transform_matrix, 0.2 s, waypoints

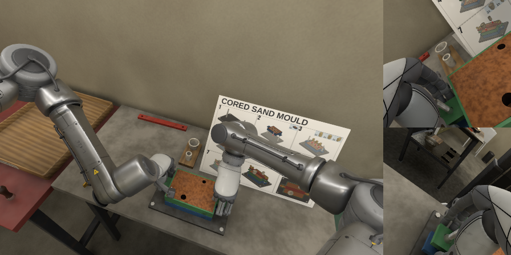R 508 -272 66, 0 0 -100, -100 0 0, 38, tips 14 24 134, 26 79 135, 7 78 135, -11 46 61. L 509 -66 67, 0 -1 -100, -100 1 0, 38, tips 14 -24 134, 26 -77 136, 8 -77 136, -11 -46 60. Base. Camera 198 -219 707, 66 17 -73, 32 -94 7
right matrix: -0.004 -1.000 -0.004 0.508 -1.000 0.004 0.003 -0.272 -0.003 0.004 -1.000 0.066; gripper: 0.038; thumb: 0.014 0.024 0.134; index: 0.026 0.079 0.135; middle: 0.007 0.078 0.135; ring: -0.011 0.046 0.061
left matrix: -0.010 -1.000 -0.001 0.509 -1.000 0.010 -0.006 -0.066 0.006 0.001 -1.000 0.067; gripper: 0.038; thumb: 0.014 -0.024 0.134; index: 0.026 -0.077 0.136; middle: 0.008 -0.077 0.136; ring: -0.011 -0.046 0.060
base: 0.000 0.000 0.000

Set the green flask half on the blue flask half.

right matrix: -0.004 -1.000 -0.004 0.507 -1.000 0.004 0.004 -0.272 -0.004 0.004 -1.000 0.074; gripper: 0.049; thumb: 0.014 0.019 0.134; index: 0.026 0.084 0.135; middle: 0.007 0.083 0.135; ring: -0.011 0.045 0.066
left matrix: -0.009 -1.000 0.000 0.509 -1.000 0.009 -0.007 -0.065 0.007 0.000 -1.000 0.075; gripper: 0.049; thumb: 0.013 -0.019 0.134; index: 0.026 -0.082 0.136; middle: 0.007 -0.083 0.136; ring: -0.011 -0.045 0.066
